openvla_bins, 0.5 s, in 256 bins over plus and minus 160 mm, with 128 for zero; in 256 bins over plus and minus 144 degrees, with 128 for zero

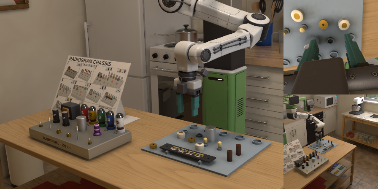R 173 61 1513, 4 96 27, -74 -15 66, 54. Base. Camera 608, -5 -96 -27

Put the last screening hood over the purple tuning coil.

187 156 126 128 128 128 146 128 128 128
